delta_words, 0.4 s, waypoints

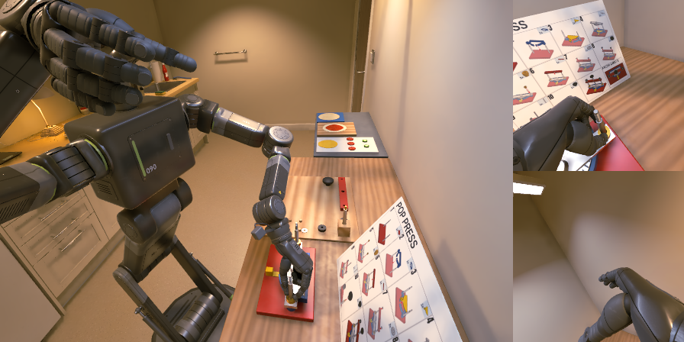R -86 30 265, 91 39 -11, -4 -19 -98, 96, tips 15 -12 123, 21 106 124, 4 106 125, -13 107 122, -28 104 102. L 31 643 453, -23 91 -34, -89 -6 46, 0, tips 17 -36 124, 21 -60 125, 6 -43 73, -10 -40 65, -22 -40 58. Base. Camera 716, -5 50 86, 100 10 0

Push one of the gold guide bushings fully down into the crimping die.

R right 1 down 1 near 2 tipaway 0 L left 2 down 10 near 1 tipaway 2 tipleft 2 close 1t500497499i500499501m500500500r499500500l501501500 B500500500
